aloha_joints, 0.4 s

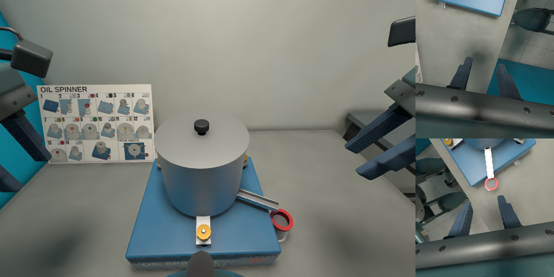R joints 108 77 -63 131 -53 99 -5, 283 -234 323, 12 32 -94, 94 -35 0, 44. L joints 129 64 -87 128 -52 108 -21, 280 241 322, 0 0 -100, -100 1 0, 43. Torso joints 273. Base. Head -2 38. Camera 116 -3 494, 79 -3 -62, -3 -100 0
[2.250, 1.125, -1.524, 2.226, -0.914, 1.885, -0.360, 0.39, 1.881, 1.338, -1.101, 2.284, -0.927, 1.720, -0.079, 0.40, 0.273, 0.000, 0.000, 0.000, -0.034, 0.665]

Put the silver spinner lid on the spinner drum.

done
